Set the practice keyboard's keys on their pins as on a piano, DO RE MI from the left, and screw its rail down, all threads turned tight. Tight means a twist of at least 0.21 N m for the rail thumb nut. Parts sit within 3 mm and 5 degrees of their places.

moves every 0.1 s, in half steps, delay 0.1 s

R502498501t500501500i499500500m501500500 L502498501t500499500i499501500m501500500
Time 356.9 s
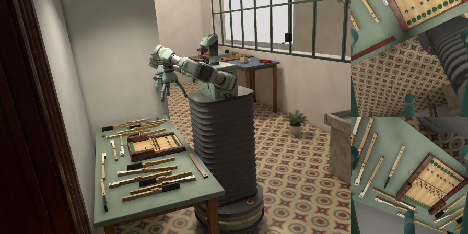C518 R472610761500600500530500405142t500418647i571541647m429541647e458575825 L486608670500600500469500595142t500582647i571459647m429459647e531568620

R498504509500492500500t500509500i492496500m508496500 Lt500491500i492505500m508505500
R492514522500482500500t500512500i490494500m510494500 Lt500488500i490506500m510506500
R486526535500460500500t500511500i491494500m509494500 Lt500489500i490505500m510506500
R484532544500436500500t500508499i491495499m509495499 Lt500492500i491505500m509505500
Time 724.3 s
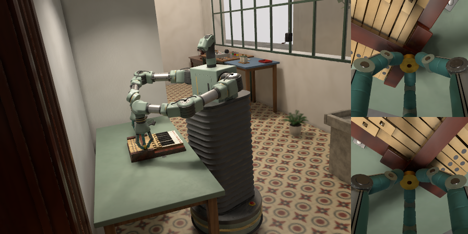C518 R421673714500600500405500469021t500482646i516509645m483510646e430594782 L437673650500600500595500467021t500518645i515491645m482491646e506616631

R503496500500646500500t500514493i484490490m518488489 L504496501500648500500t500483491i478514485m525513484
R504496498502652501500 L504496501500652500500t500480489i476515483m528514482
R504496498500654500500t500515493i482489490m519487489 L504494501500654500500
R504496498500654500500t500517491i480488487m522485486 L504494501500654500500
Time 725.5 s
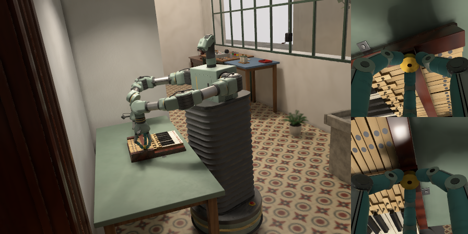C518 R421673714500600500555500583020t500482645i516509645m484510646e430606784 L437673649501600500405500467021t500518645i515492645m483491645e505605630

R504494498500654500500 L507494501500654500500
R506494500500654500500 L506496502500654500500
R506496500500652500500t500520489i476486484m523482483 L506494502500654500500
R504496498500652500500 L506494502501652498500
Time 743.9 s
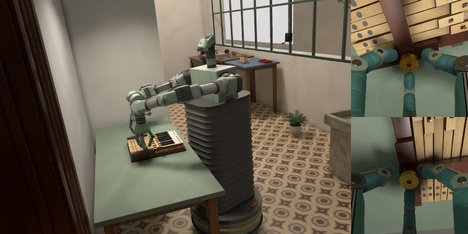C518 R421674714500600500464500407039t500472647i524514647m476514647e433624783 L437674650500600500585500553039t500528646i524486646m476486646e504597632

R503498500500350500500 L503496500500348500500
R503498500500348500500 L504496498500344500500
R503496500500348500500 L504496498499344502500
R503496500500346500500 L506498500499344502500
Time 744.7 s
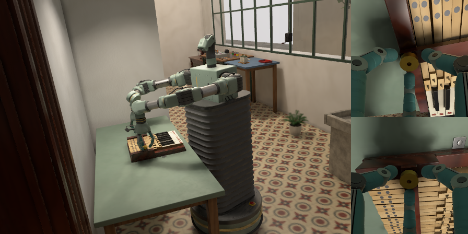C518 R421674714500600500596500473039t500472647i524514647m476514647e431613784 L437674650500600500438500579039t500528646i524486646m476486646e504601631

R503498500500346500500 L503498500500344500500
R503496500500348500500 L503496500500344500500
R503496500500348500500 L503496500500346500500
R503496500500346500500 L506496500500346500500
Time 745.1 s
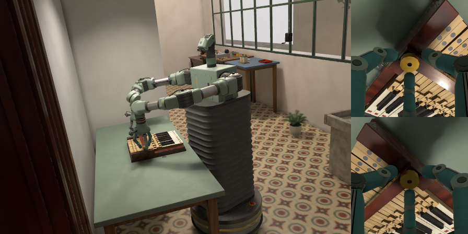C518 R421674714500600500583500556039t500472647i524514647m476514647e430608784 L437674650500600500400500503039t500528646i524486646m476486646e504604631

R503498500500346500500 L504498501500346500500e499526504
R503496500500346500500 L504498501500344500500
R503496500500346500500 L503498500500344500500
R503496500500346500500 L504498498500344500500
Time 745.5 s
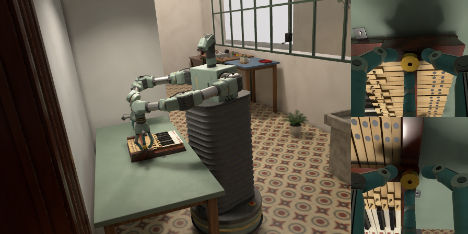C518 R421674714500600500512500599039t500472647i524514647m476514647e430603783 L437674650500600500433500426039t500528646i524486646m476486646e505607630

R503496500500346500500 L504496498500344500500
R503496500500346500500 L503496500498346499500
R503496500500346500500 L504498501500346500500
R503496500500346500500 L504498501500346500500
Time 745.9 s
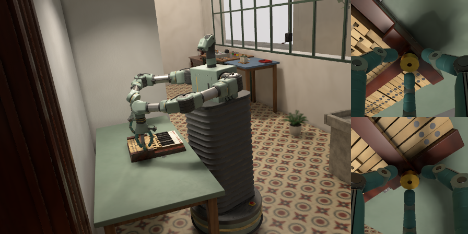C518 R421674714500600500432500574039t500472647i524514647m476514647e430599782 L437673649500600500513500401039t500528646i524486646m476486646e505610630

R503498500500346500500 L503498500499370502500e497528510
R503498500500346500500 L504498498500416500500
R503498500500372500500t500509500i492495500m508495500 Lt500492500i493504500m507504500
R503496500500418500500t500513500i489493500m511494500 Lt500488500i490506500m510506500
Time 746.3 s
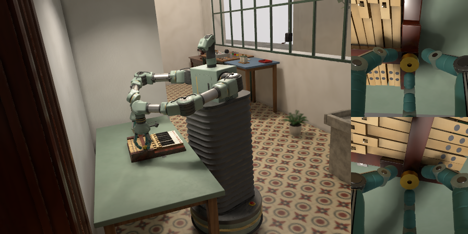C518 R421674714500600500401500486039t500472647i524514647m476514647e430594781 L437674649500600500579500438039t500528646i524486646m476486646e505614631

Rt500512500i489493500m511494500 Lt500488500i490506500m510506500
Rt500508497i489494495m510494495 Lt500496499i495503498m505503498
Rt500517490i478487485m522487485 Lt500490494i486508491m515509491
Rt500523485i472483478m529483477 Lt500482489i476514483m525515482
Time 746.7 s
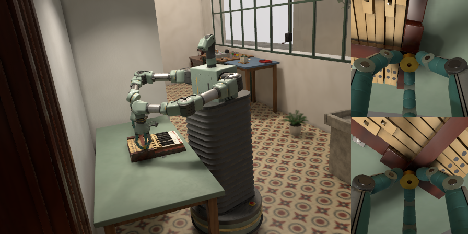C518 R421674714500600500408500462022t500481648i516510648m483510648e430594781 L437674649500600500580500440024t500519647i517490647m482490648e505614631

R503496500500526500500t500521488i475486482m527485481 L504496501500526500500t500478487i472516480m529517479
R503494500500572500500t500524486i471485479m530483478 L504494501500572500500t500478487i472516480m528517479
R503494500500618500500t500526484i468484475m533481474 L504494501500616500500t500483491i478514486m523514485
R503494500500644500500i467484474m533480473 L503494500500642500500
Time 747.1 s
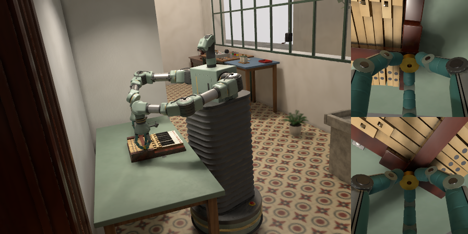C518 R421674714500600500404500473020t500482646i516507646m484510646e430594781 L437674650500600500572500431020t500517645i515490645m484490646e505614631

R503494500500654500500t500526483 L503494500500652500500
R503494500502656501500t500526484 L504494501500654500500i479515486
R503494500502656501500 L504494501502656501500t500480489i476516483m526515482
R503494500500656500500 L504494501502656501500t500477486i473518479m529517478
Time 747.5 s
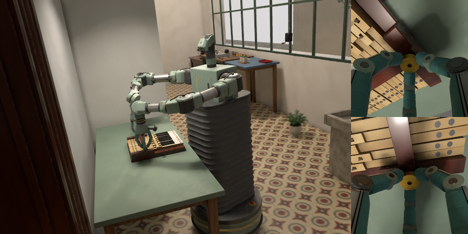C518 R421674714500600500415500552019t500483645i516507646m485510646e430598782 L437674649501600500500500400020t500518645i515490645m484491646e505610631

R504494501499656502500i466485474m532478473 L504494501502656501500t500474484i470519476m532518475
R504494501499656502500 L504494501500656500500
R504494501500656500500 L504494501500650500500
R506494500500656500500 L504494501500640500500
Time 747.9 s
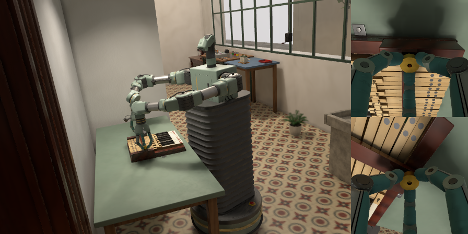C518 R420674714500600500485500599019t500483645i515508646m484510646e430602783 L437674649500600500423500436020t500518645i515490645m484490645e505606630

R506494500500656500500 L504494501502622501500
R506494500500656500500 L504494501502602501500i473522476
R506494500500652500500 L504494501500582500500
R505494497500646500500e501520496 L504494501500564500500e496504507
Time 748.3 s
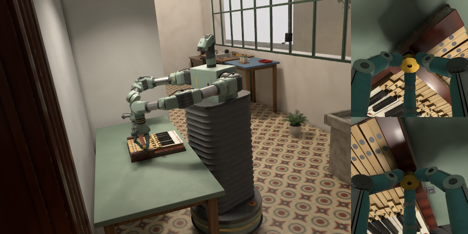C518 R420674714500600500566500575019t500483645i515508646m484509646e430607784 L437674649500600500400500503020t500518645i514489645m484491645e505603631

R505494497500630500500 L504494501500550500500
R505494497500610500500 L504494501500542500500
R505494497500588500500 L504494501500540500500
R504494498502568501500 L506494502500540500500
